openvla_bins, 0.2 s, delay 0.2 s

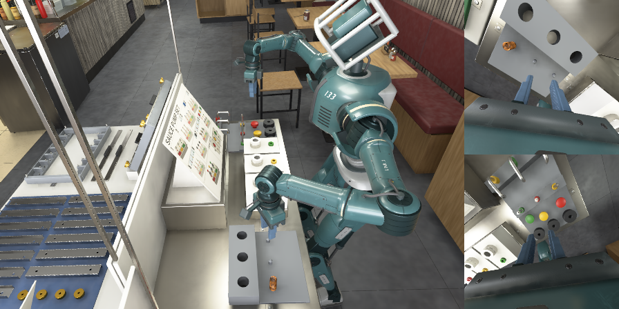R 99 -290 1432, 6 79 61, 35 -59 73, 27. L 110 230 934, 6 79 61, -40 -54 74, 35. Base. Camera 913, -6 -79 -61

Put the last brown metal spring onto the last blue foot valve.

128 128 128 128 128 128 63 131 157 112 129 127 127 82 128 128 128
